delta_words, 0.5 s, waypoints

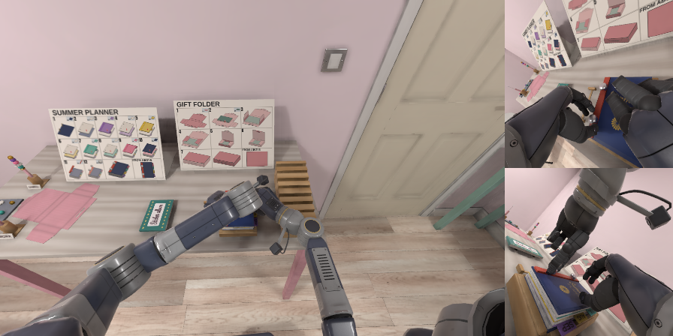R -22 587 424, -59 63 50, -49 -77 41, 23, tips 15 28 124, 24 66 126, 6 66 125, -10 40 66, -21 39 60. L -92 595 379, 0 100 0, 73 0 -69, 23, tips 15 -28 125, 24 -66 126, 6 -66 125, -9 -40 66, -21 -39 59. Base. Camera 664, 0 70 71, 100 0 0

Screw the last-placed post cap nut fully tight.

R down 5 tipaway 0 open 12t499487501i500500500m500500500r500500499l500500500 L down 1 away 1 tipnear 1 close 23t500490498i499508499m500507499r500500499l500500500 B500500500
